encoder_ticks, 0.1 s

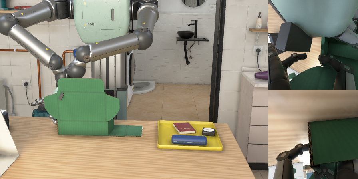R joints 80 33 -125 110 -36 -45 62, 491 -124 16, 46 9 -88, -5 100 7, 5, tips 0 -13 127, 23 86 142, 0 10 128, -23 77 146. L joints 70 4 -89 66 -59 -2 52, 538 -147 79, -3 -45 -89, 7 89 -45, 29, tips 0 23 125, 23 -102 130, 0 -24 130, -23 -101 131. Torso joints 892. Base. Camera 2025 313 595, -97 -7 -25, -7 100 1
2958,2420,627,3305,1635,1538,2750,5,0,-13,127,23,86,142,0,10,128,-23,77,146,2842,2091,1034,2795,1381,2020,2640,29,0,23,125,23,-102,130,0,-24,130,-23,-101,131,892,0,0,2048

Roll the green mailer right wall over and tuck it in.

2955,2412,626,3303,1625,1537,2752,0,0,-5,123,23,90,139,0,-1,121,-23,80,144,2825,2096,1032,2785,1399,2033,2621,54,0,48,137,23,-102,129,0,-24,131,-23,-103,129,890,0,0,2048
